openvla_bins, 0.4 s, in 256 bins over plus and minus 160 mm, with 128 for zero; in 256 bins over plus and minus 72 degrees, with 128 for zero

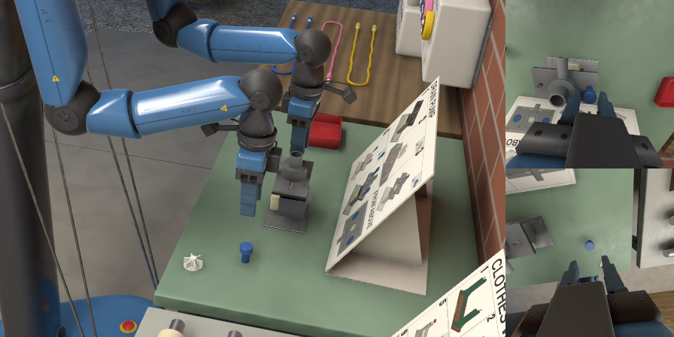R -4 60 1280, -7 84 54, -19 52 -84, 44. L 99 -48 1484, -8 84 54, 29 -50 82, 33. Base. Camera 1717, 8 -84 -53

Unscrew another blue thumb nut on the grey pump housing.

128 128 128 128 128 128 120 128 128 128 129 115 120 45 128 128 128
